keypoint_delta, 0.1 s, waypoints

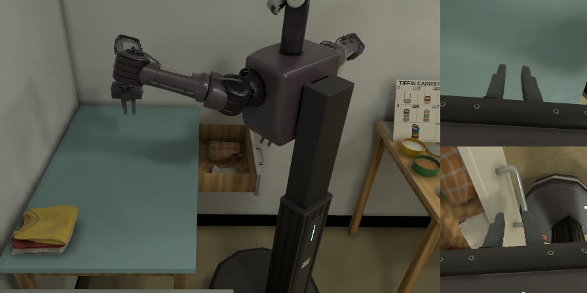R 251 1013 1511, -31 95 0, 94 31 -14, 26. L -321 796 1373, -1 99 14, 100 1 3, 22. Base. Camera 1868, 2 57 82, 100 -4 0

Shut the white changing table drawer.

R515522501490494493490498503 L500501500 B500500500
